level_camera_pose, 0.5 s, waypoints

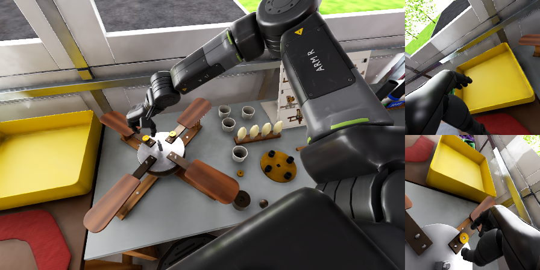R -200 493 390, 0 100 0, -97 0 24, 26, tips 15 19 125, 15 75 125, 6 44 74, -10 40 66, -21 39 59. L -521 322 160, 0 100 0, 47 0 -88, 96, tips 15 12 123, 21 -106 124, 4 -106 125, -13 -107 122, -28 -104 102. Base. Head -28 52. Camera 647, 0 79 61, 100 0 0
R450623347500600500403500524026t500500500i500500500m500500500r500500500l500500500 L370580290500600500547500412096t500500500i500500500m500500500r500500500l500500500 B500500500 E500500

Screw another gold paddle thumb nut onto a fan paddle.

R480621346500600500431500573026 E501500
